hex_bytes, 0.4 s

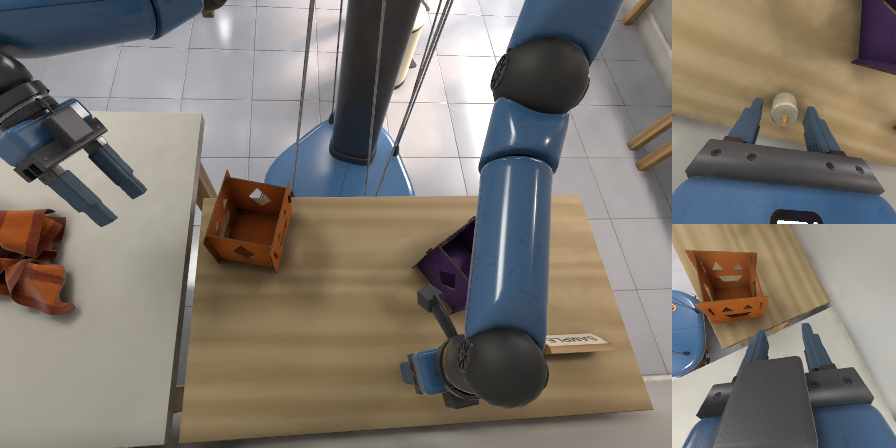R -248 439 206, 55 68 -49, -27 -41 -87, 50. L 187 577 7, 0 100 0, 98 0 18, 58. Base. Camera 620, 7 92 38, 100 -8 0

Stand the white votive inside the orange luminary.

8008008008008008007928037FD80480080C800785800800800
